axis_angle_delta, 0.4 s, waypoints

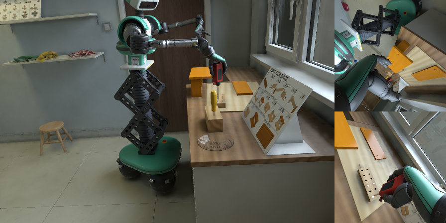R 534 -318 949, 0 0 -100, 81 59 0, 35, tips 16 23 124, 22 73 126, 4 73 125, -12 73 121, -27 68 109. L 458 345 1090, 61 -65 -44, 76 35 54, 88, tips 15 5 124, 24 -98 125, 6 -98 125, -10 -40 66, -21 -39 60. Base. Camera 504 -1766 1291, -18 92 -36, 98 16 -9

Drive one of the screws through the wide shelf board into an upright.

right position: -0.1 -0.3 -1.0; rotation: -0.21 -0.08 -0.97 0.6; gripper: 2.0; thumb: 0.4 4.7 -2.3; index: -0.2 -3.0 -1.1; middle: 0.0 -1.7 -0.6; ring: 0.0 -0.7 -0.2; little: 0.0 0.0 0.0
left position: 0.0 0.0 0.0; gripper: 8.8; thumb: 0.0 0.1 0.1; index: 0.0 0.0 0.0; middle: 0.0 0.0 0.0; ring: 0.0 0.0 0.0; little: 0.0 0.0 0.0
base: 0.0 0.0 0.0
